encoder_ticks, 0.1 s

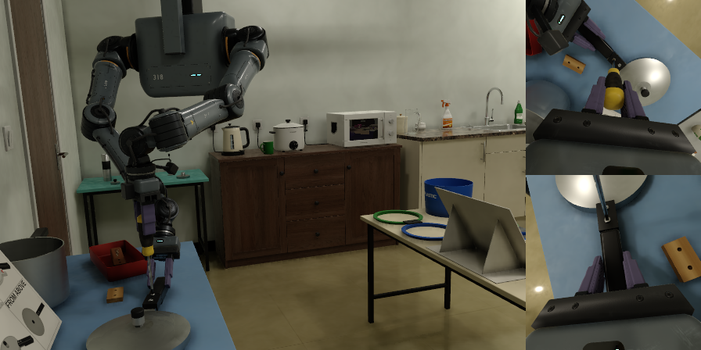R joints 51 -5 -120 50 -8 -41 -63, 526 75 35, 65 15 -74, 23 -97 0, 34. L joints 53 -2 -20 34 -74 -75 45, 603 90 208, 0 0 -100, 67 74 0, 29. Torso joints 627. Base. Camera 1608 592 513, -96 -20 -17, -20 98 -4
2627,1994,683,2612,1953,1580,1332,34,2646,2021,1822,2439,1204,1196,2564,29,627,0,0,2048

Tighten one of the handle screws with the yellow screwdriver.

2627,1994,684,2612,1951,1582,1331,0,2677,2034,1735,2412,1177,1278,2285,0,627,0,0,2048
